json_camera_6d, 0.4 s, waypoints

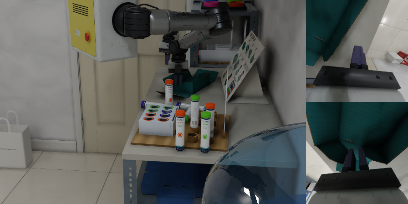R 124 -102 2096, 1 94 34, 100 1 -6, 12. L 74 -211 2240, -8 97 21, -99 -9 4, 0. Base. Camera 1528, 0 -94 -34
{"right": {"position": [0.124, -0.102, 2.096], "rotation": [0.064, -0.338, 0.939, 0.998, 0.012, -0.064], "gripper": 0.012}, "left": {"position": [0.074, -0.211, 2.240], "rotation": [-0.061, 0.209, -0.976, -0.995, -0.094, 0.042], "gripper": 0.000}, "base": [0.000, 0.000, 0.000]}

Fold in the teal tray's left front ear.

{"right": {"position": [0.123, -0.122, 2.088], "rotation": [0.065, -0.340, 0.938, 0.998, 0.017, -0.063], "gripper": 0.013}, "left": {"position": [0.090, -0.204, 2.240], "rotation": [-0.204, 0.223, -0.953, -0.979, -0.032, 0.202], "gripper": 0.018}, "base": [0.000, 0.000, 0.000]}
